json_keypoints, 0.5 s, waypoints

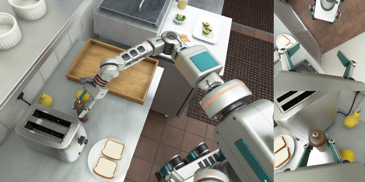R 616 -561 1003, 68 19 -71, 26 -96 0, 45. L 418 -27 1166, 0 0 -100, 0 100 0, 144. Camera 643 -72 1945, -30 -43 -85, -90 43 10
{"right": {"points": [534.0, -583.5, 1087.7, 607.3, -529.8, 1003.0, 624.3, -592.1, 1002.8]}, "left": {"points": [418.3, -26.5, 1286.3, 417.9, 55.3, 1166.1, 418.4, -108.7, 1166.4]}}

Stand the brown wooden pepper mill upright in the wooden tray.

{"right": {"points": [519.3, -595.9, 1134.4, 594.9, -550.7, 1049.6, 607.2, -596.0, 1049.4]}, "left": {"points": [418.2, -26.8, 1286.3, 418.0, 55.0, 1166.2, 418.4, -109.0, 1166.5]}}
